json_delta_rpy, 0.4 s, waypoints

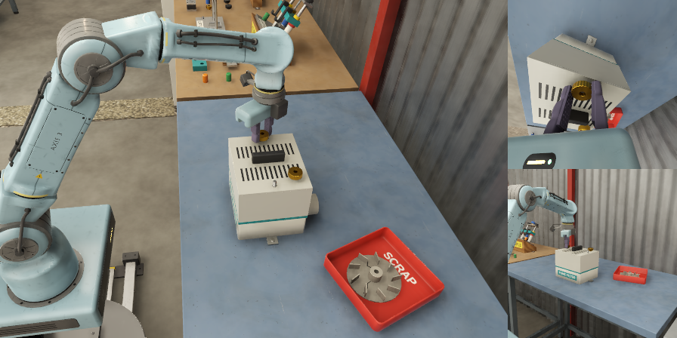R 591 125 165, 0 0 -100, 81 58 0, 28. Base. Camera 437 -581 715, 13 72 -68, 99 -15 3

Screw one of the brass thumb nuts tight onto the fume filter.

{"arm": {"position": {"x": 2.9, "y": -12.5, "z": -0.1}, "rotation": {"roll": 0.0, "pitch": 0.0, "yaw": -50.2}, "grip": 0.00}, "base": {"forward": 0.0, "left": -0.1, "turn_left": 0.0}}
